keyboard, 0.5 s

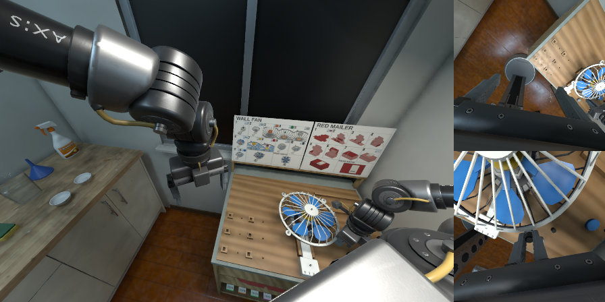R 446 647 241, 1 100 1, 83 -1 56, 14. L -66 336 246, 0 100 0, 93 0 37, 110. Base. Head -22 39. Camera 1639, 0 63 78, 100 0 0

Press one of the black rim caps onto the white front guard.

R> d2 r11 s1 x14
